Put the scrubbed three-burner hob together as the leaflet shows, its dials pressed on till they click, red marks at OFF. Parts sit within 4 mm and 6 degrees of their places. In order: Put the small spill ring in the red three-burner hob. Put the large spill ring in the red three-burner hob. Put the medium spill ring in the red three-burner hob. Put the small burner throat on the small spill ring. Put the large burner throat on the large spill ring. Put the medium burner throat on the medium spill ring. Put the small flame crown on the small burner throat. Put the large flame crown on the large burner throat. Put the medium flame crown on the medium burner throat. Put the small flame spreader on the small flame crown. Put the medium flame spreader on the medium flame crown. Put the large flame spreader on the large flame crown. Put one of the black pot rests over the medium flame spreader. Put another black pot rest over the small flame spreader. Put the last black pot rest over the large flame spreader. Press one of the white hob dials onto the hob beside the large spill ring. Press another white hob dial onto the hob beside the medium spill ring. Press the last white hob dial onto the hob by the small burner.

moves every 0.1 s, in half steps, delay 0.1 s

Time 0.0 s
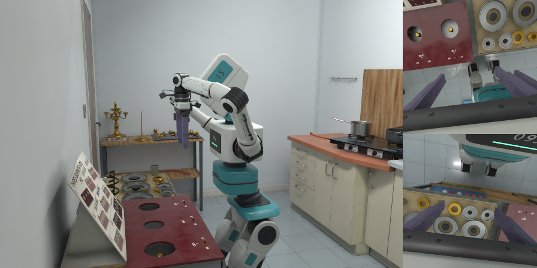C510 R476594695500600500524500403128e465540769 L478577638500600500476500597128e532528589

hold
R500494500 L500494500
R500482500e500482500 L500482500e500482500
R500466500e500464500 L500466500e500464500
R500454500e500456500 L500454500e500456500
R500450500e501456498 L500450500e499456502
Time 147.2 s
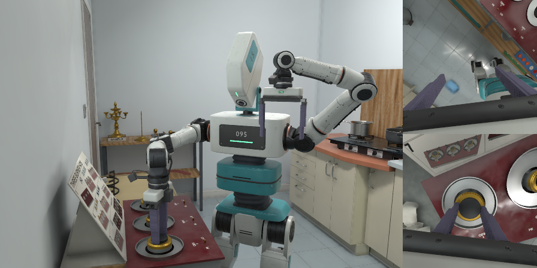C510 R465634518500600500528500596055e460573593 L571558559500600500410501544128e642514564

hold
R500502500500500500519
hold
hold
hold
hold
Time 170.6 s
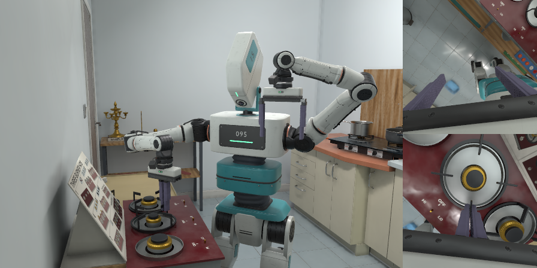C510 R464636579500600500415500552004e423579642 L571559559500600500410501544128e642514564

R500504500
hold
hold
R500502500500500500518
hold
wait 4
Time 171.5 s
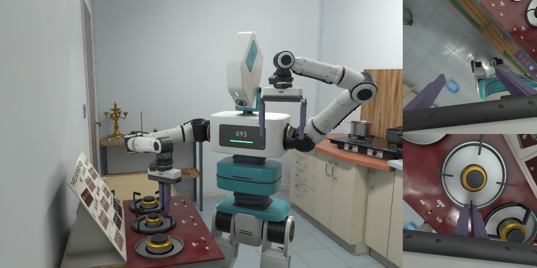C510 R464637579500600500415500552022e423580642 L571559559500600500410501544128e642514564

R500486500
R500462500
R499444502
R496440505
R481450521500500500503
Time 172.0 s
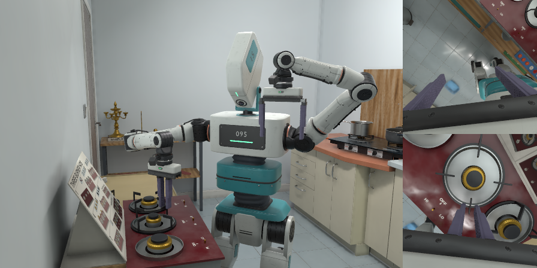C510 R463628580500600500415500552022e423576641 L571559559500600500410501544128e642514564

R462464546
R445480566
R437494575
R435502579
R435504581
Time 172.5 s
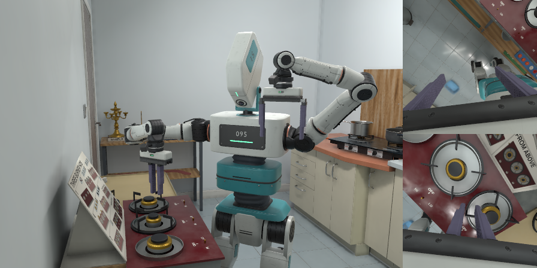C510 R451621595500600499415500552025e420572665 L571559559500600500410500544128e642514564

R435506581
R434506580
R434506580
R434508580
R434510580
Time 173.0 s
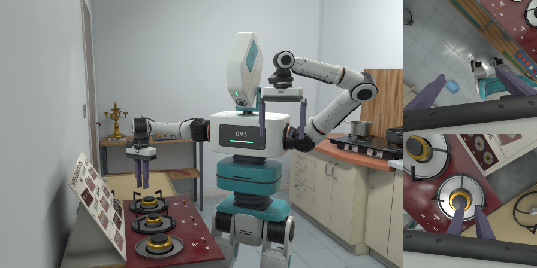C510 R433623617500600499415501552025e428566694 L571559559500600500410500544128e642514564

R435512579e541486572
R435516579
R435518579
R435522579
R436524577502498501500
